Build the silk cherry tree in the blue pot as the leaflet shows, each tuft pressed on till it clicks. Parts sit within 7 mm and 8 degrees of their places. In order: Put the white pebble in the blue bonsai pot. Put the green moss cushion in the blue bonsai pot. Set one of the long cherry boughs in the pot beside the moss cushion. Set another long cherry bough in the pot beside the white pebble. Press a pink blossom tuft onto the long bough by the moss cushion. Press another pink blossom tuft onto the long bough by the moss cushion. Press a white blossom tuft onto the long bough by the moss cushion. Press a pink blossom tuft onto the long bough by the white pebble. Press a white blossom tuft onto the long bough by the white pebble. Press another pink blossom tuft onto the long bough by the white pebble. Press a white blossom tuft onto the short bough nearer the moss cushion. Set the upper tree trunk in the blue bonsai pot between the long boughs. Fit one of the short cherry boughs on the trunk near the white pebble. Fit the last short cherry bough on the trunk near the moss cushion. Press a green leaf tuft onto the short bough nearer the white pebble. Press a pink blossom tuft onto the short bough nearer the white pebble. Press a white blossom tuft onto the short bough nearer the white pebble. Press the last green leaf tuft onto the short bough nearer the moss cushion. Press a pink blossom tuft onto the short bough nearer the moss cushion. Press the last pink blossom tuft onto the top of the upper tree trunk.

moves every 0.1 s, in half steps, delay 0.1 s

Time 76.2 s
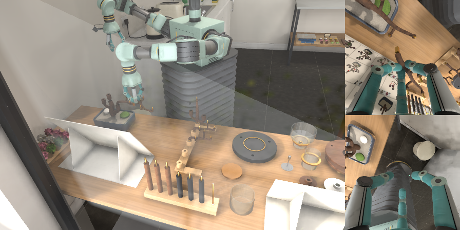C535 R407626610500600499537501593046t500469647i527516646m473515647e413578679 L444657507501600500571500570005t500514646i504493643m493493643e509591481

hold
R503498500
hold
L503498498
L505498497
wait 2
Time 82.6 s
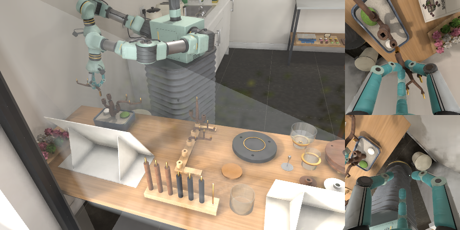C535 R381626600500600500518500598046t500469647i527516646m473515647e375578669 L386654546478597495465487407005t500514646i504493643m493493643e464604521

hold
hold
hold
hold
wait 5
L506498498506500501500
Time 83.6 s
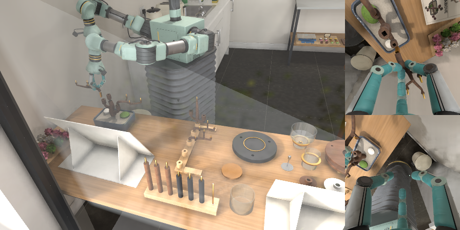C535 R381626599500600500518500598046t500469647i527516646m473515647e374578669 L386656546478597494469487406005t500514646i504493643m493493643e463605522

L507500495512500499500
L507504493518500497500
L507504493520500498500
L507506495519500499500
L505506497514500500500
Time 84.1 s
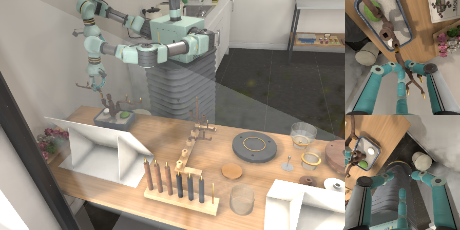C535 R381626599500600500518500598046t500469647i527516646m473515647e374578669 L386657545480598504469498405005t500514646i504493643m493493643e465607520

L504512499
L504516499
L504516499
L504516499
hold
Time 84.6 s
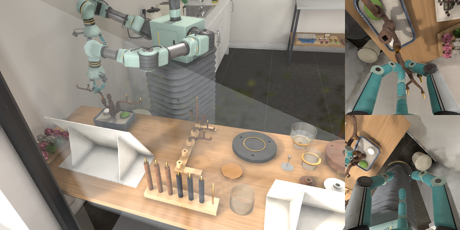C535 R381626600500600500518500598046t500469647i527516646m473515647e375578669 L387660544480598509469502405005t500514646i504493643m493493643e466611518

hold
L503498500
Li484514487
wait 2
L503504500
Re499500496 L503512500e497520502
L506520501501502502500
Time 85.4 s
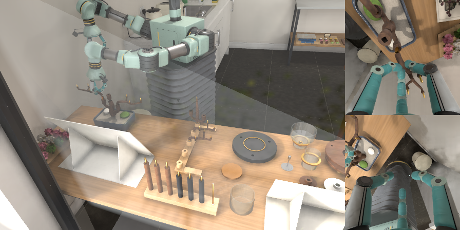C535 R381626599500600500518500598046t500469647i527516646m473515647e375578669 L387661544480598509469502405005t500514646i504493643m493493643e466612518

L506518501
L504512499
hold
hold
Li485513487
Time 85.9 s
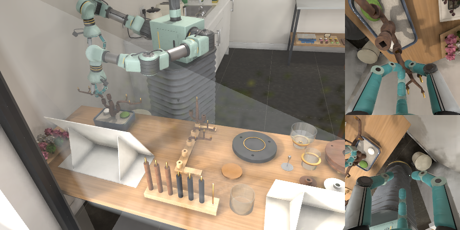C535 R381626599500600500518500598046t500469647i527516646m473515647e375578669 L387665544479597509468502405005t500514646i504493643m493493643e466616518

hold
R502496499 Lt500480489i485513488m516512488
R493492493500502500500 Lt500487493i492509493m509508493
R482486486500506500500 L503496500t500500498i505500500m496501500
R468482476500512500500 Lt500509500i515495503m487495503
R458480469501516502500 L504494499t500510500i517494504m486495503
